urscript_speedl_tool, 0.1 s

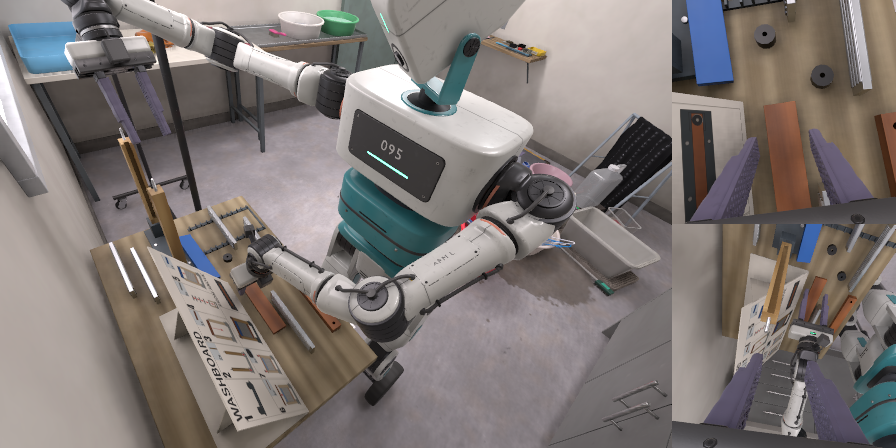R -325 371 574, 40 82 -40, 69 1 72, 48. L -138 798 516, -22 94 27, 78 0 63, 57. Base. Camera 832, 9 71 70, 99 -13 0

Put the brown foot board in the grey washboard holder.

speedl(in_tool([0.000, 0.000, 0.000, 0.00, 0.00, 0.00]), a=5) # right
rq_move(158) # right
speedl(in_tool([-0.008, 0.001, 0.055, 0.00, 0.00, 0.00]), a=5) # left
rq_move(141) # left
set_base([0.000, 0.000, 0.00])
